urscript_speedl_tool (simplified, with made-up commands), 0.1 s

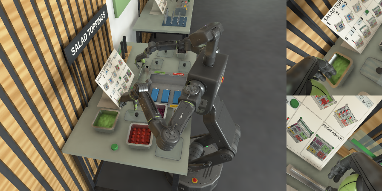R -79 1086 1518, -1 100 0, -98 -1 22, 14, tips 15 32 125, 23 61 126, 6 62 125, -10 40 66, -22 39 59. L -127 929 900, 0 100 0, 81 0 -59, 64, tips 15 -7 124, 21 -86 125, 4 -86 125, -13 -86 121, -27 -88 109. Base. Camera 2019, -3 68 73, 100 5 0

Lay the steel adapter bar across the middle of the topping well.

right: speedl(in_tool([0.001, 0.017, 0.141, 0.00, 0.00, 0.00]), a=5)
right: rq_move(216)
right: set_thumb([0.000, 0.000, 0.000])
right: set_index([0.000, 0.000, 0.000])
right: set_middle([0.000, 0.000, 0.000])
right: set_ring([0.000, 0.000, 0.000])
right: set_little([0.000, 0.000, 0.000])
left: speedl(in_tool([0.000, 0.000, 0.000, 0.00, 0.00, 0.00]), a=5)
left: rq_move(86)
left: set_thumb([0.000, 0.000, 0.000])
left: set_index([0.000, 0.000, 0.000])
left: set_middle([0.000, 0.000, 0.000])
left: set_ring([0.000, 0.000, 0.000])
left: set_little([0.000, 0.000, 0.000])
set_base([0.000, 0.000, 0.00])
